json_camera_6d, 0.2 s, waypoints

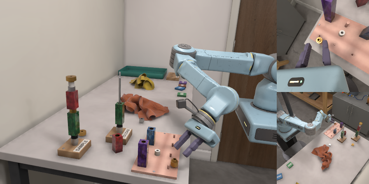R 119 157 662, -71 69 -15, -44 -27 86, 33. Base. Camera 399, 3 -96 -29
{"arm": {"position": [0.119, 0.157, 0.662], "rotation": [-0.549, -0.675, -0.492, -0.439, -0.268, 0.857], "gripper": 0.033}, "base": [0.000, 0.000, 0.000]}

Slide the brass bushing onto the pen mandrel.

{"arm": {"position": [0.108, 0.174, 0.660], "rotation": [-0.550, -0.675, -0.492, -0.439, -0.268, 0.858], "gripper": 0.030}, "base": [0.000, 0.000, 0.000]}
